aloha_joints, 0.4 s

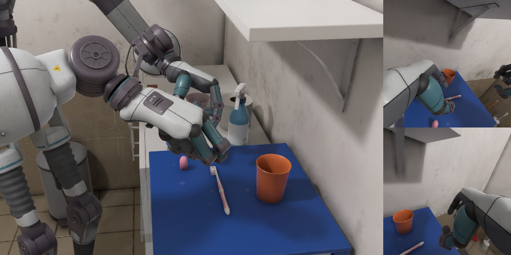R joints 73 45 -73 120 23 -65 89, 688 -35 184, 26 36 -90, 97 -9 24, 23, tips 24 25 134, 26 83 135, 8 54 93. L joints 16 38 -26 139 2 -72 103, 557 123 144, 47 -59 -66, -79 -61 -1, 27, tips 21 -24 153, 22 -89 155, 8 -54 93. Torso joints 547. Camera 1021 -501 582, -53 68 -50, 79 62 0
[0.272, 0.666, -0.454, 2.426, 0.036, -1.248, 1.791, 0.22, 0.021, -0.024, 0.153, 0.022, -0.089, 0.155, 0.008, -0.054, 0.093, 1.266, 0.793, -1.272, 2.099, 0.403, -1.142, 1.554, 0.19, 0.024, 0.025, 0.134, 0.026, 0.083, 0.135, 0.008, 0.054, 0.093, 0.547]

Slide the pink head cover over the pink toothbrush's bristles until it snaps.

[0.189, 0.668, -0.461, 2.443, -0.048, -1.243, 1.820, 0.14, 0.022, -0.034, 0.152, 0.023, -0.078, 0.153, 0.009, -0.054, 0.091, 1.369, 0.724, -1.358, 2.057, 0.571, -1.102, 1.294, 0.11, 0.024, 0.033, 0.134, 0.025, 0.081, 0.135, 0.008, 0.054, 0.093, 0.546]
